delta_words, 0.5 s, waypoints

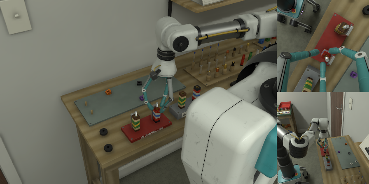R 68 667 755, -8 99 -10, -51 5 86, 32, tips 0 -17 200, 21 12 200, -22 13 200. Camera 748, -1 62 79, 100 1 0

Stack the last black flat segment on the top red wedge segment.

R left 22 up 28 away 80 tipaway 2 cw 8 tipright 2 open 3t500493500i501501499m501499499
